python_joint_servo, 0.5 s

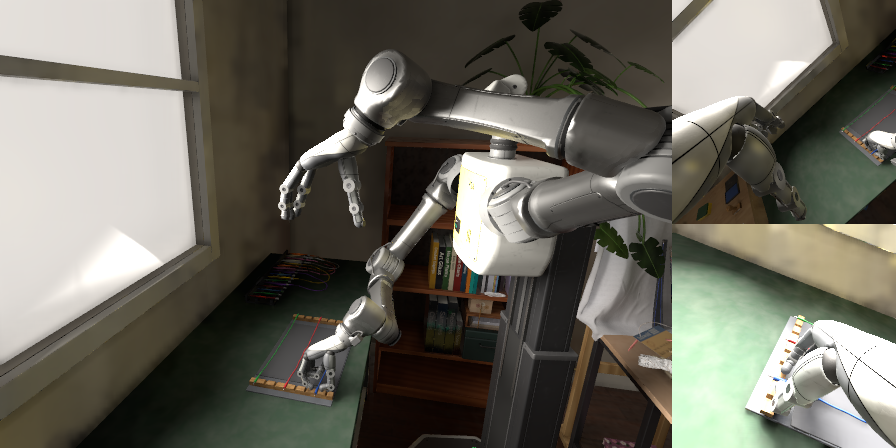R joints 37 4 -80 87 -4 -80 110, 512 177 21, 6 29 -95, 98 -20 0, 4, tips 17 36 122, 19 65 124, 7 47 80, -11 43 71. L joints 55 112 -26 131 108 -65 27, 482 382 547, 0 0 -100, -94 34 0, 104, tips 9 10 133, 25 -112 135, 6 -113 135, -11 -113 131. Torso joints 829. Base. Camera 451 1007 718, 2 -96 -29, -100 -3 2
right.servo_j([0.649, 0.062, -1.390, 1.518, -0.068, -1.397, 1.921])
right.gripper.move(0.004)
right.move_thumb(0.017, 0.036, 0.122)
right.move_index(0.019, 0.065, 0.124)
right.move_middle(0.007, 0.047, 0.080)
right.move_ring(-0.011, 0.043, 0.071)
left.servo_j([0.967, 1.949, -0.456, 2.279, 1.892, -1.134, 0.476])
left.gripper.move(0.104)
left.move_thumb(0.009, 0.010, 0.133)
left.move_index(0.025, -0.112, 0.135)
left.move_middle(0.006, -0.113, 0.135)
left.move_ring(-0.011, -0.113, 0.131)
torso.move(0.829)
base.move(0.000, 0.000, 0.000)

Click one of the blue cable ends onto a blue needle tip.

right.servo_j([0.647, 0.057, -1.396, 1.500, -0.078, -1.386, 1.927])
right.gripper.move(0.000)
right.move_thumb(0.017, 0.040, 0.123)
right.move_index(0.019, 0.061, 0.124)
left.servo_j([0.967, 1.946, -0.457, 2.276, 1.891, -1.134, 0.474])
